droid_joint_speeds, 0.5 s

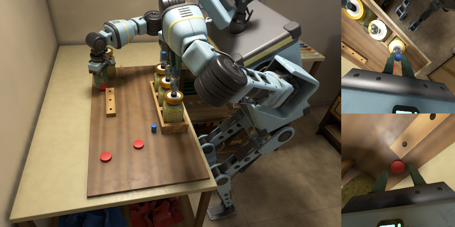R joints 122 26 -99 56 96 -83 61, 666 -244 55, 0 1 -100, 51 86 1, 57. L joints 145 27 -80 106 -54 99 -64, 379 67 300, -14 -8 -99, -50 87 0, 20. Torso joints 358. Base. Camera 595 833 735, -20 -74 -64, -97 22 5

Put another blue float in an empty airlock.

[0.00, 0.00, 0.00, 0.00, 0.00, 0.00, 0.00, 0.48, -0.09, 0.02, -0.04, 0.10, -0.09, -0.08, 0.02, 0.88, 0.000, 0.000, 0.000, 0.000]
